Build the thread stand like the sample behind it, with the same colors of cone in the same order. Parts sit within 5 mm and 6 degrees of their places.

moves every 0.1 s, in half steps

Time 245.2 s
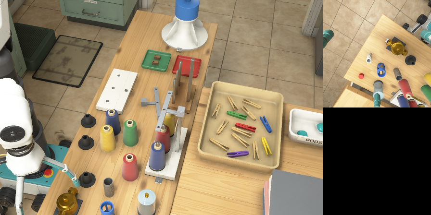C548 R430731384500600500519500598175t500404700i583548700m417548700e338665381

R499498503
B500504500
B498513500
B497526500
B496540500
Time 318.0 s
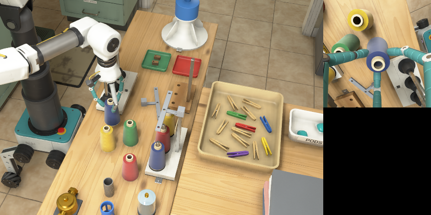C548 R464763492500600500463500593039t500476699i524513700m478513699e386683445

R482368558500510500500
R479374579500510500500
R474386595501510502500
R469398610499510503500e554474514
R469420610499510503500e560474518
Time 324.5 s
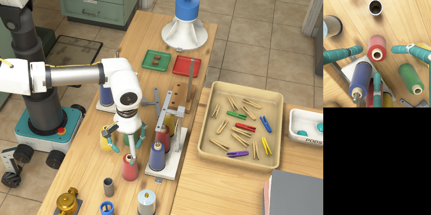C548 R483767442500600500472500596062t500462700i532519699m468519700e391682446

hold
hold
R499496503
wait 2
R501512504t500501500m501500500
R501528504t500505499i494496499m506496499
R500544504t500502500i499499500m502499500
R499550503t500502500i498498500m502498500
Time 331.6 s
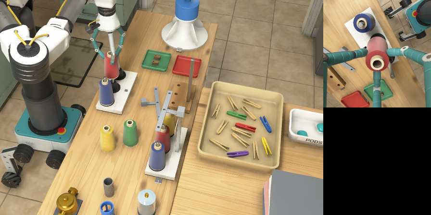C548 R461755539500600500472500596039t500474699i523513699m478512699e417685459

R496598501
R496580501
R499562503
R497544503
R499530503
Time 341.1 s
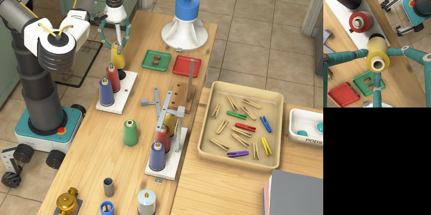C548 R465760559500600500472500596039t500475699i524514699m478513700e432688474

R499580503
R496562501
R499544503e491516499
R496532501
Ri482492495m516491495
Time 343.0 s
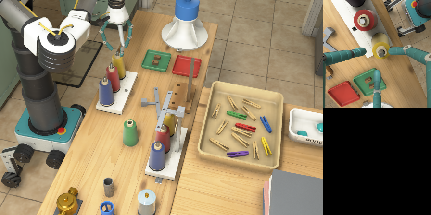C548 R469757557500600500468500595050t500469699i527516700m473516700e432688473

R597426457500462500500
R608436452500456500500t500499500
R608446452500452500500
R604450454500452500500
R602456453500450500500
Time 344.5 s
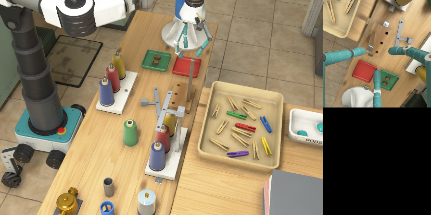C548 R533734526499600501404499528051t500468699i527516700m472516700e447669490

R542590480497486497500e517538534
R514624492e504556516
R501632497e499562509
R498622501e497560510
R497602503
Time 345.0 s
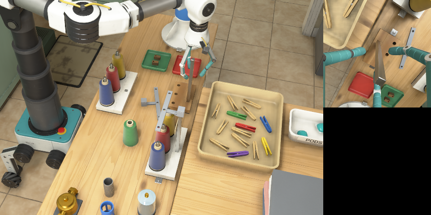C548 R536757524500600499403500524051t500468699i527516700m472516700e449679495

R497576503
R497556503
R497532503
hold
hold
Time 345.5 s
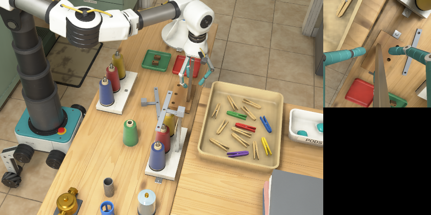C548 R536767524500600499403500524051t500468699i527516700m472516700e448684496

hold
hold
Rt500508502i493496502m508496502
Ri488492498m513492498
Rt500509501i487492497m514491497
Rt500512499i486492496m515491495
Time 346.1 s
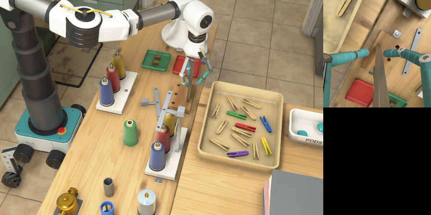C548 R536767524500600499403500524027t500477701i516509698m484509699e448685496

Rt500512499i489494498m512493497
Rt500509499i489494498m511494498
Ri488495497m512495497
Rm512497496
hold
Rt500501499i488499497
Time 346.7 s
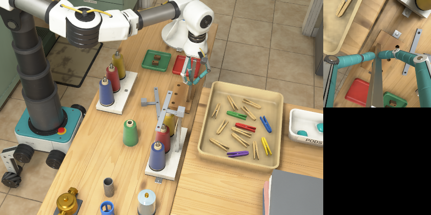C548 R536767524500600499403500524008t500489699i511503698m490502698e448685496

hold
Rt500501498
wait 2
R498468501
R493438503
R462418508
R425418516e467470429
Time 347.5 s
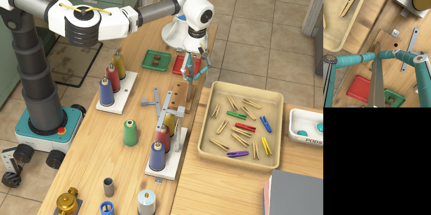C548 R535760525500600499403500524008t500489698i511503698m490502698e448682493

R388438521e447476407
R366458525
R354474528501500502500
R351484529
R349488530
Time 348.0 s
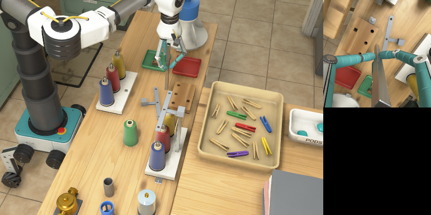C548 R511752529501600499403501524008t500489698i511504699m490502698e436679475

R349492530
R349498530e439502440
R354506528501498504500
R379520525
R409534520
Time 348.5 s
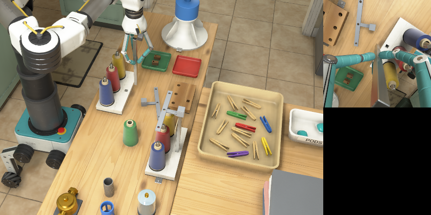C548 R482752535501600500403501523008t500489698i511504699m490502698e424680464

R447540512501500502500
R473542508
R491528504
hold
hold
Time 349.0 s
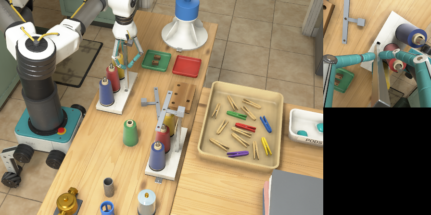C548 R475759536500600500403500524008t500489698i511504699m490502698e421684462

hold
hold
R496498501500496500500
R495500498500490500500
R493502494500488500500
R494506496500490500500
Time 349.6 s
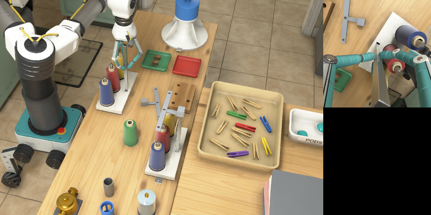C548 R475760535500600500402500519008t500489698i511504699m490502698e421684462

R495508498
R496512501
R499512503
R498512505497500499500
R497510510495500498500
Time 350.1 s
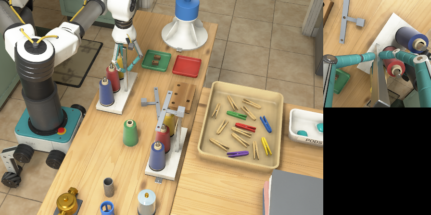C548 R475762535500600500402500517008t500489698i511504699m490502698e420685462

R495508515490500497500
R496506517489500498500
R496506517489500498500
R498508511
R497510508
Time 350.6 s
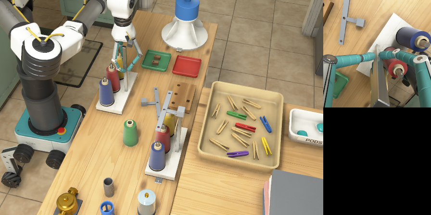C548 R474764537501600493402502517008t500489698i511504699m490502698e424687465

R497512503
R497512503
R499508503
hold
hold
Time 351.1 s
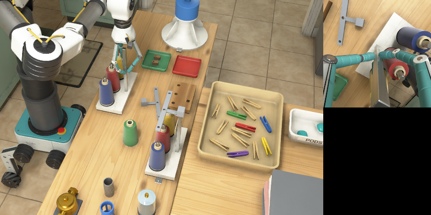C548 R474767537501600493402503517008t500489698i511504699m490502698e424688465

hold
R499500503t500500501i493499498m507499498
R499502503t500500501i499500500m501500500
R499500503t500499500i501500500m499500500
R497494503t500498499i501501500m499501500
R499476503t500497499i501501500m498502500
R499454503t500497500i502502500m498502500
R499422503t500492501i507505500m493505501
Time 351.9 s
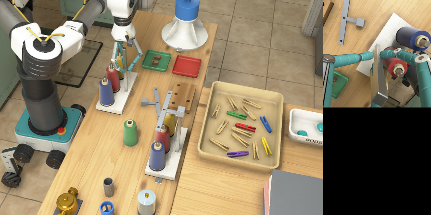C548 R474763537501600493402503517016t500485698i514506699m487504698e424687465

R499396503t500487501i511508500m489508501
R499374503m490508501e502434489
R500364500m494506501e503426490
R514372491501496502500t500498500i502502500
R532394477501494502500
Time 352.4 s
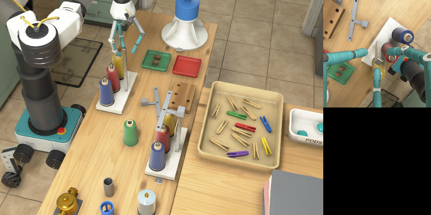C548 R475739536502600493401503516042t500473699i524514699m476514700e425675464

R555452460503490501500
R573512449503486501500
R571570450505482502500
R558606456505480502500
R542626469504480500500
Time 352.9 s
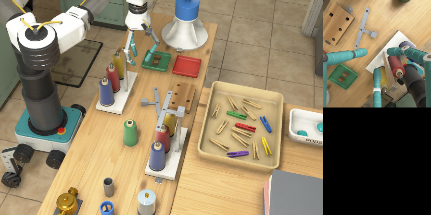C548 R488746527500600497400500506043t500472699i524514699m476514700e424676464

R528634479504480499500e487558499
R518638487504480499500e487556501
R512638491504480499500
R507634495502484499500
R501622497502486499500
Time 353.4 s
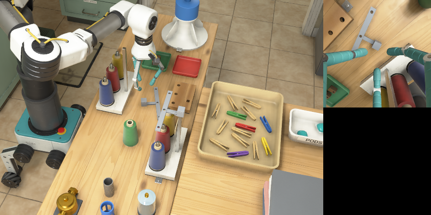C548 R492774524500600499400500493043t500472699i524514699m476514700e423688465

R500600500
R498578501
R498546501
R497522503
hold
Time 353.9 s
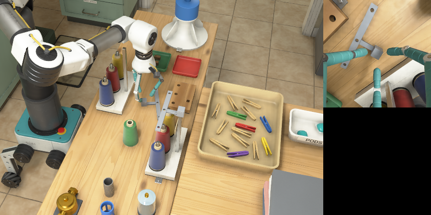C548 R492786524500600500400500490043t500472699i524514699m476514700e423695467

hold
R499498503
hold
R499504503t500501500i498499500m503498499
R499516503t500506499i493496499m509495498
R499530503t500501500i499499500m502499499
R499540503i501501501m497502501
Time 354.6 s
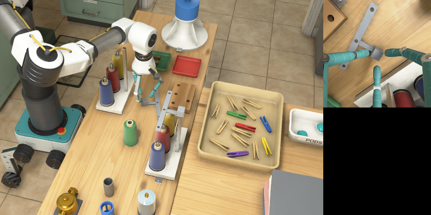C548 R492789524500600500400500490032t500476699i520511699m482510698e423696467

R499540503t500497501
R499534503
R499524503
hold
hold
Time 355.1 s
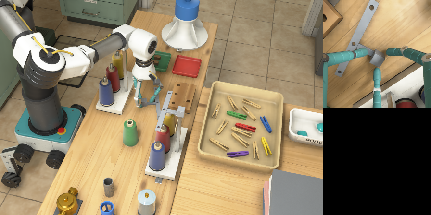C548 R492795524500600500400500490041t500473700i523513700m477513700e423699468

hold
hold
Rt500510500i491495500m510495500
Ri485491495m515492495
Rt500509500i485491495m515491495
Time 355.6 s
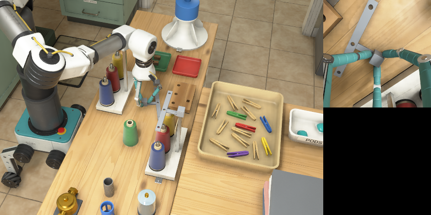C548 R492796524500600500400500490022t500482700i516507698m485508698e423699468

Ri485492495m515491495
Rt500505499i484494494m516493494
Rt500508498i484495494m516494494
Rt500511498m516496494
Rt500513497
Rt500514497m515494494
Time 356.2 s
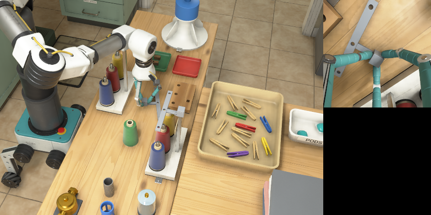C548 R492796524500600500400500490020t500484700i515508698m485508698e423699468

hold
hold
hold
R499484503500504500500
R499468503500508500500
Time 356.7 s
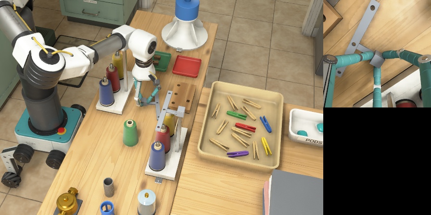C548 R492795524500600500400500491020t500486700i515509698m485509698e423699468

R499454503500520500500
R499446503500532500500
R497444503500542500500
R499444503500546500500
R499446503500548500500e499480492
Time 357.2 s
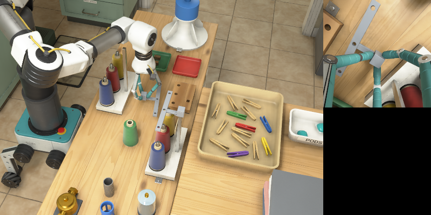C548 R492786524500600500401500512020t500486700i515509698m485509698e422696467

R499450503500550500500e499480492
R497452503500550500500
R497452503500550500500
R497454503501550502500
R497456503499550503500
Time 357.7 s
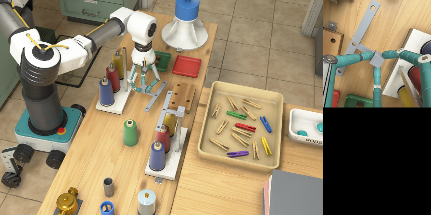C548 R492777524501600500411500545020t500486700i515509698m485509698e422693465

R497456503499550503500
R497456503498550501500
R497458503500550500500
R499458503500550500500
R499460503500550500500
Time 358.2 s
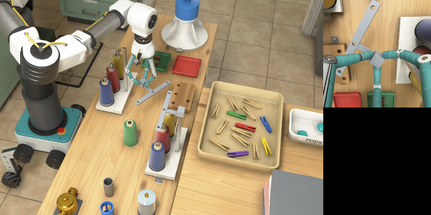C548 R491769524500600500431500573020t500486700i515509698m485509698e422691465

R499460503500550500500
R497462503500550500500
R495462504500550500500
R497462503500550500500
R497462503498550501500
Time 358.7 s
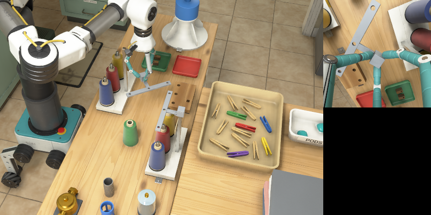C548 R491761525500600500461500592020t500486700i515509698m485509698e422689464

R497462503498550501500e500484496
R495462504500550500500
R495462504500550500500
R495462504500550500500
R495464504500550500500
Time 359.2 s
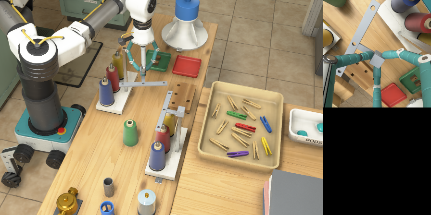C548 R491754525500600500494500600020t500486700i515509698m485509698e422687464

R497464503500550500500
R497462503500550500500
R495462504498550501500
R495462504498550501500
R496462506500550500500
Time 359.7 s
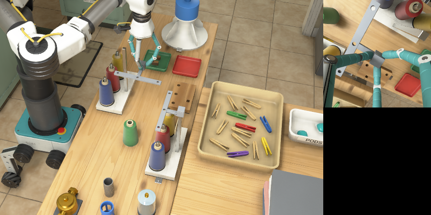C548 R490747525500600500529500596020t500486700i515509698m485509698e423685464

R496462506500550500500
R493464505500550500500
R493462505500550500500
R494462507500550500500e501482497
R493462505500550500500
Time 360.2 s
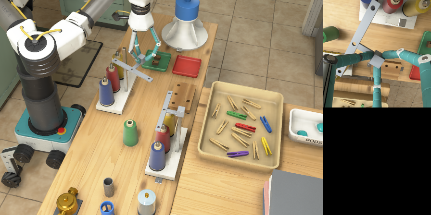C548 R490740525500600500560500580020t500486700i515509698m485509698e423683464

R491462505500550500500
R490462506500550500500
R490460508500550500500
R490458508500548500500e500468496
R488460509501548502500e496454491
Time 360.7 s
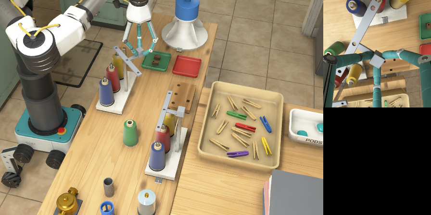C548 R488733526500600500584500555020t500486700i515509698m485509698e424679463

R485460510501550502500
R481462512500550500500
R476468516500550500500
R470474518498550501500
R464486522499550503500
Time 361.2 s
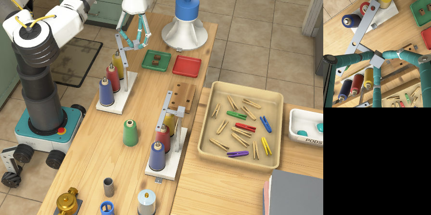C548 R485726528500600500597500523020t500486700i515509698m485509698e424672463

R460494524500550500500
R458506525500550500500
R458514525500550500500
R464520522501544502500
R472524517501536502500
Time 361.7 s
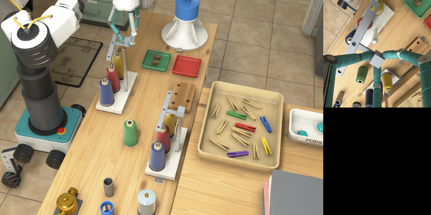C548 R477728533500600500599500489020t500486700i515509698m485509698e423673462

R483526511500526500500
R488524507500516500500
R493516505
R497508503500504500500
hold
